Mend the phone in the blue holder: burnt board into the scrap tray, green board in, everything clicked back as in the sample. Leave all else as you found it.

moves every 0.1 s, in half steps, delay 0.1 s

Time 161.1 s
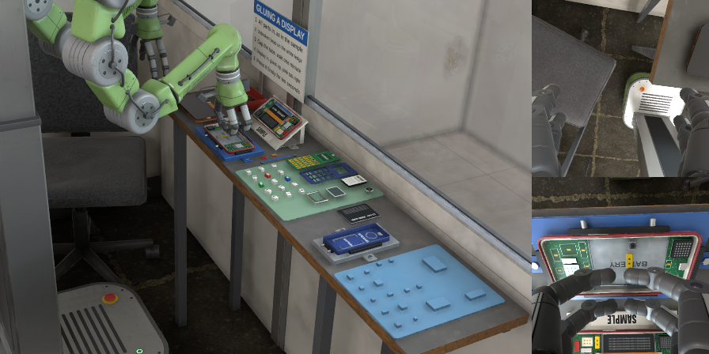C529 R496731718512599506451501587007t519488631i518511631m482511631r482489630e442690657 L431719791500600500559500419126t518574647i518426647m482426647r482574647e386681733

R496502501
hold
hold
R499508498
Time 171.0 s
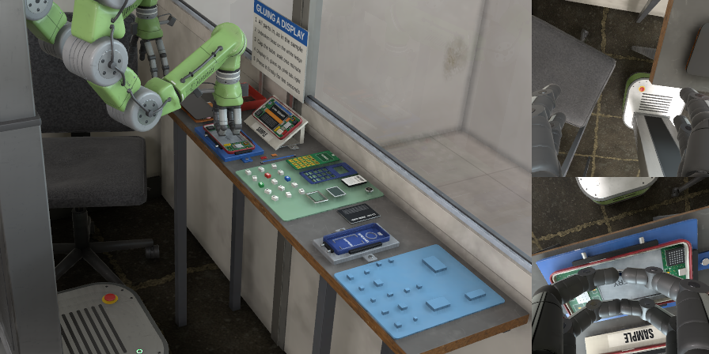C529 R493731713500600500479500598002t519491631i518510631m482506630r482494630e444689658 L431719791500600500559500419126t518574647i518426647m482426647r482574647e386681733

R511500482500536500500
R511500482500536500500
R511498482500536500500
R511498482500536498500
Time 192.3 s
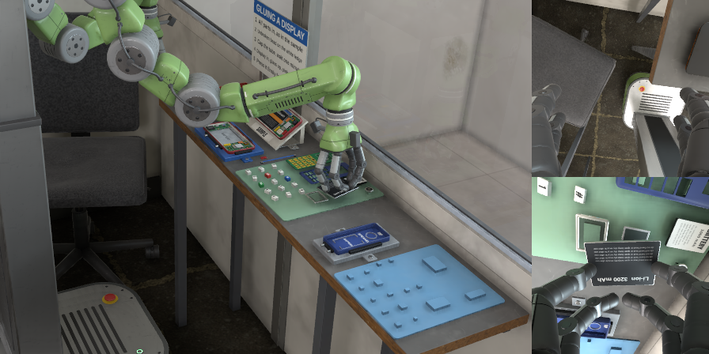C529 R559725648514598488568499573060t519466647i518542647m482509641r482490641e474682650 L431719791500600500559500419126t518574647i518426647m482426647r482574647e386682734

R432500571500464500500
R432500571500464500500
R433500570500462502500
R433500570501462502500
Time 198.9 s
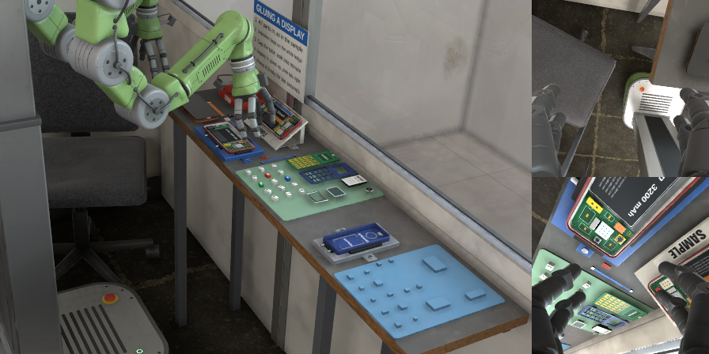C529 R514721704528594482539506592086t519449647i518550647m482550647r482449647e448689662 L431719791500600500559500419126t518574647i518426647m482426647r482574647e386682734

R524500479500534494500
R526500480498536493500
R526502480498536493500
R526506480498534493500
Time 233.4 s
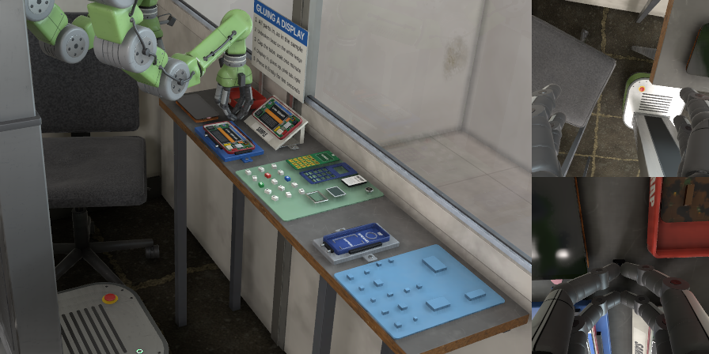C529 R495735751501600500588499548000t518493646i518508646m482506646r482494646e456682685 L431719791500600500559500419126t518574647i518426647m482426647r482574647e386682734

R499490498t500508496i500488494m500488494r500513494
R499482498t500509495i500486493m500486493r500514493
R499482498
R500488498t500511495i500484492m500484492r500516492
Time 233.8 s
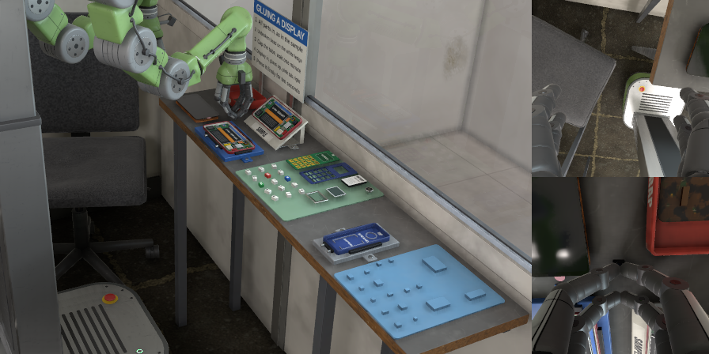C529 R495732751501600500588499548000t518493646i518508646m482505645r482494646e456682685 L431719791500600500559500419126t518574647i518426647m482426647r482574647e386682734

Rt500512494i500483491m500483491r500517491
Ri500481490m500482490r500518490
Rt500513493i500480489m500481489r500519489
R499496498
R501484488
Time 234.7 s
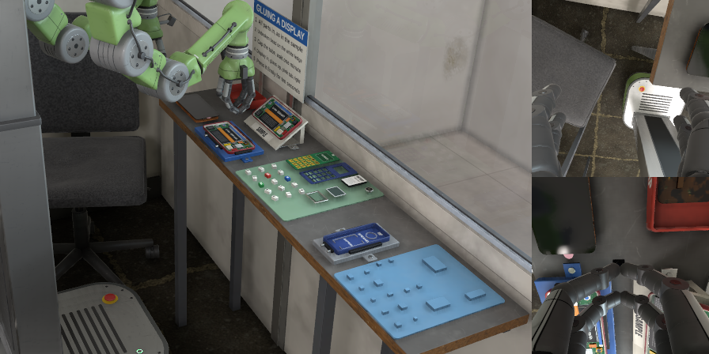C529 R497727744501600501588499548000t518493646i518508646m482505645r482495645e456682682 L431719792500600500559500419126t518574647i518426647m482426647r482574647e386682734

R526496406
R527500402
R528502400
R526502399
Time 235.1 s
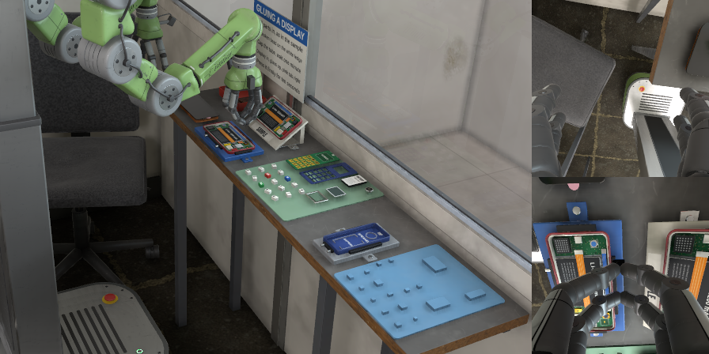C529 R503726721501600501588499548000t518493646i518508646m482505645r482495645e453685667 L431719791500600500559500419126t518574647i518426647m482426647r482574647e386682734

R525500403498498501500
R522500413
R521502427498500500500
R513514448
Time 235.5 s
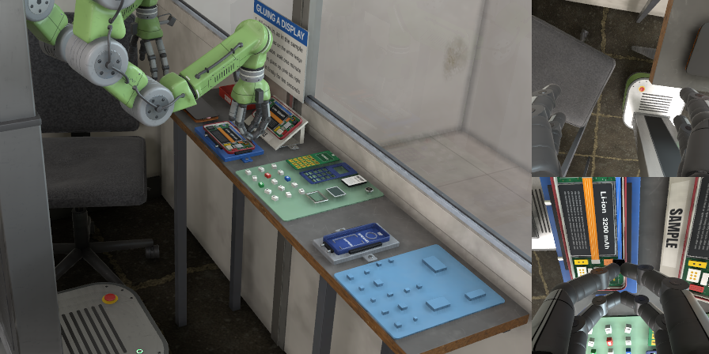C529 R508726704500600501587500549000t518493646i518508646m482505645r482495645e450686660 L431719791500600500559500419126t518574647i518426647m482426647r482574647e386682734

R507522471
R503520486
R501512496
R499508498
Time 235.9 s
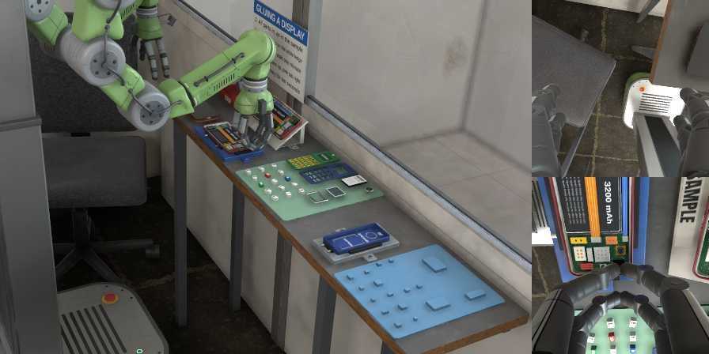C529 R510730699500600500587500549000t518493646i518508646m482505645r482495645e448688656 L431719791500600500559500419126t518574647i518426647m482426647r482574647e386682734

R498506500
R498506500
R499510498
R497512497
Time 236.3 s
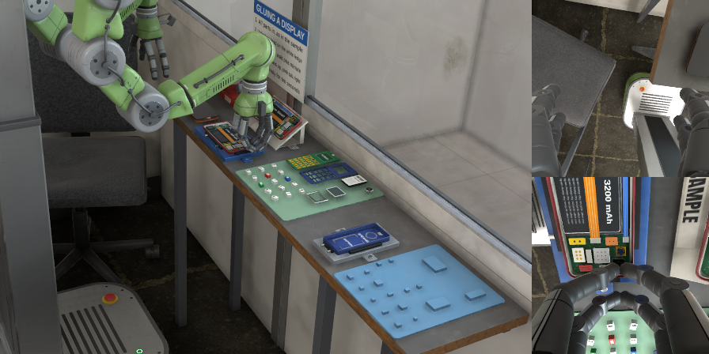C529 R509731699500600500587499549000t518492646i518507645m482505645r482495645e448688656 L430719791500600500559500419126t518574647i518426647m482426647r482574647e386682734

R497512497
R499514498
hold
hold
hold
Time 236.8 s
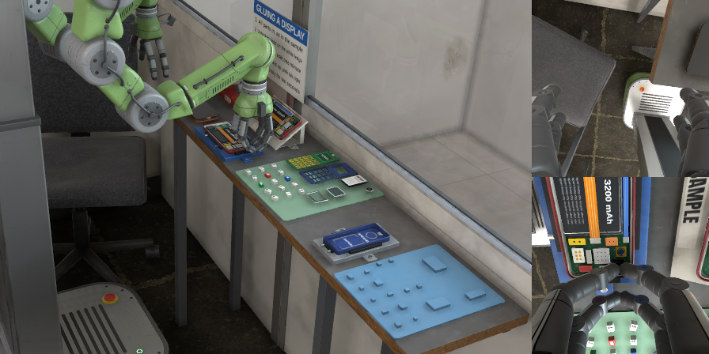C529 R509731699500600501587499549000t518492646i518507645m482505645r482495645e448689656 L430719791500600500559500419126t518574647i518426647m482426647r482574647e386682734

R499506498
R499500498
R500496498t500510495i500486493m500486493r500514493
R500494498t500503499i500496498m500497498r500503498
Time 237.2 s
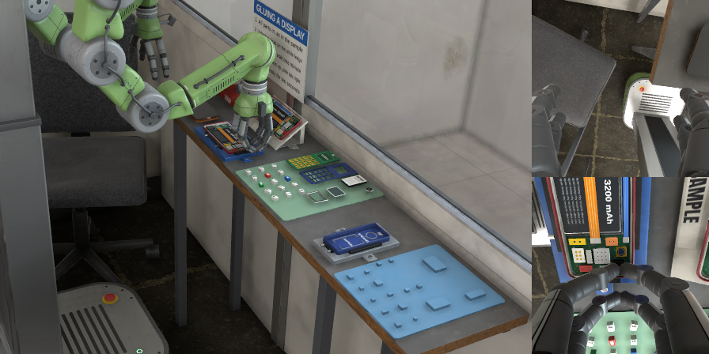C529 R509731699500600501587500549000t518492646i518507645m482505645r482495645e448688656 L431719791500600500559500419126t518574647i518426647m482426647r482574647e386682734

R499478498t500498501i500503501m500505501r500495501
R498460500t500495501i500506501m500507501r500494501
R496448499t500489501i500512502m500511501r500489501
R494440500t500486501i500515501m500515501r500486501
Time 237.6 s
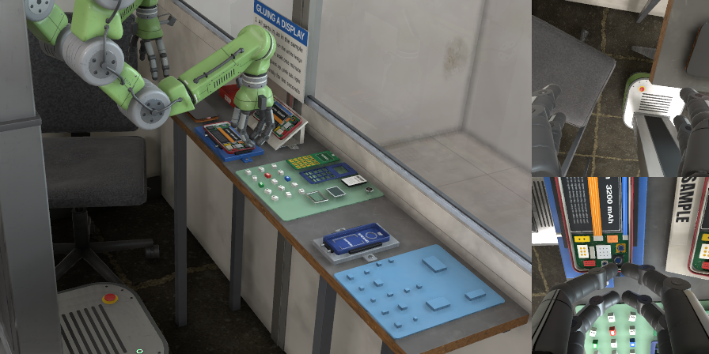C529 R509725699500600500587500549006t518489646i518510646m482510646r482490646e449687657 L431719791500600500559500419126t518574647i518426647m482426647r482574647e386682734

R487436501t500484500i500517500m500517500r500483500
R484440500t500483500i500518500m500518500r500482500
R484450500t500485500i500516500m500516500r500483500
R485464500r500489500
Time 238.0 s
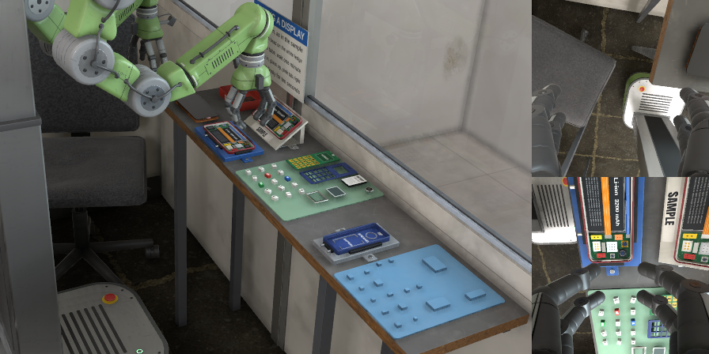C529 R507712699501600500587499549046t518469647i518530647m482530647r482470647e449679657 L431719791500600500559500419126t518574647i518426647m482426647r482574647e386682734

R490480499
hold
hold
hold
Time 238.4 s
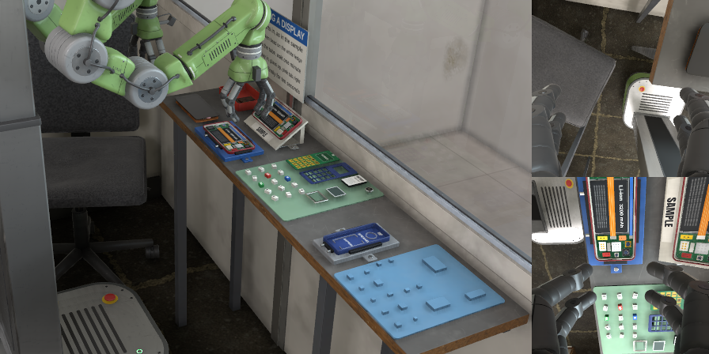C529 R505709699500600500587500549060t518462647i518537647m482537647r482463647e448674657 L431719791500600500559500419126t518574647i518426647m482426647r482574647e386682734

hold
hold
hold
hold
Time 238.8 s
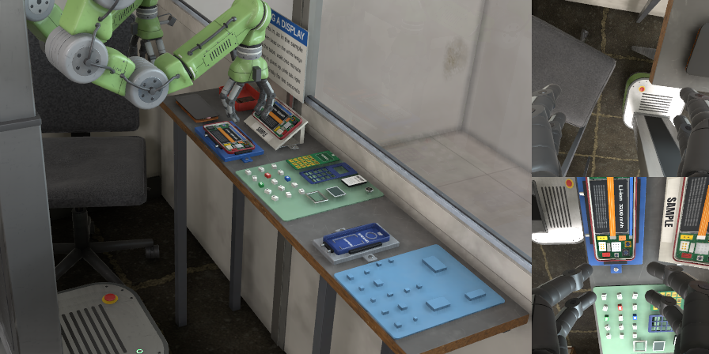C529 R505709699500600500587500549060t518462647i518538647m482537647r482462647e448674657 L431719791500600500559500419126t518574647i518426647m482426647r482574647e386682734

hold
hold
hold
hold
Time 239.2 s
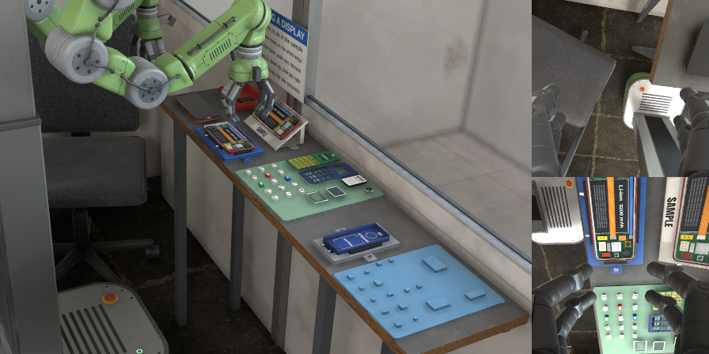C529 R505709699500600500587500549060t518462647i518538647m482537647r482462647e448674657 L431719791500600500559500419126t518574647i518426647m482426647r482574647e386682734

done
